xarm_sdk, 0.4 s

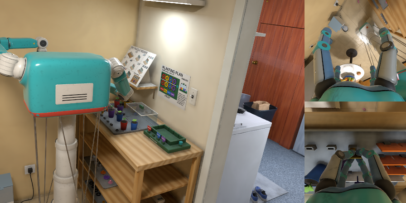R 465 -414 51, 0 0 -100, 71 -70 0, 6, tips 0 -10 124, 11 0 123, 0 10 124, -12 0 123. L 415 51 365, 0 0 -100, 0 -100 0, 126, tips 0 73 123, 73 0 123, 0 -73 123, -73 0 123. Base. Camera -1435 420 872, 78 -54 -32, -53 -84 12
right.set_servo_cartesian([465.3, -413.9, 50.7, -179.9, 0.2, 45.3])
right.set_gripper_position(41)
right.move_thumb(0.0, -9.7, 123.7)
right.move_index(11.2, 0.0, 123.4)
right.move_middle(0.0, 9.9, 124.3)
right.move_ring(-12.3, 0.0, 123.2)
left.set_servo_cartesian([415.1, 51.1, 365.3, 179.9, 0.2, 0.0])
left.set_gripper_position(850)
left.move_thumb(0.0, 72.7, 123.1)
left.move_index(72.8, 0.0, 123.1)
left.move_middle(0.0, -72.8, 123.1)
left.move_ring(-72.8, 0.0, 123.1)
base.move(0.0, 0.0, 0.0)

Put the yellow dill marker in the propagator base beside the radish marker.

right.set_servo_cartesian([465.3, -414.3, 59.1, -179.9, 0.2, 45.3])
right.set_gripper_position(0)
right.move_thumb(0.0, -2.3, 120.7)
right.move_index(2.6, 0.0, 120.1)
right.move_middle(0.0, -1.2, 119.4)
right.move_ring(-4.2, 0.0, 119.7)
left.set_servo_cartesian([415.3, 51.1, 365.2, 179.9, 0.3, 0.0])
base.move(0.0, -0.1, 0.0)
